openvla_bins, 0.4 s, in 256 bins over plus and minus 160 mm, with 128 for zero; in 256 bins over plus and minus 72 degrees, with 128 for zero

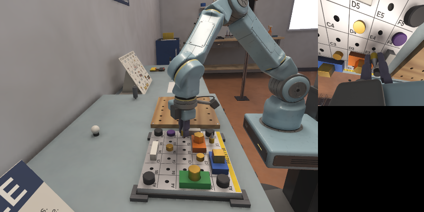R 82 82 604, 5 92 39, -40 -34 85, 14. Base. Camera 359, -5 -92 -38

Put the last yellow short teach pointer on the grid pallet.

128 131 130 128 128 128 1 128 128 128
